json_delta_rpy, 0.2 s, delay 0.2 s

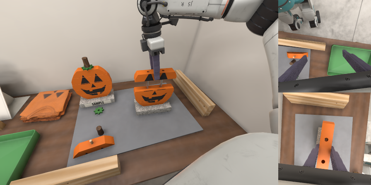R 477 -321 236, -6 -16 -99, -94 35 0, 37. L 360 255 259, 0 0 -100, 0 100 0, 128. Base. Head -30 41. Camera 143 -42 493, 66 -38 -65, -50 -87 0

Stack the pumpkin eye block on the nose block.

{"right": {"position": {"x": -0.1, "y": -0.4, "z": -7.8}, "grip": 0.21}}
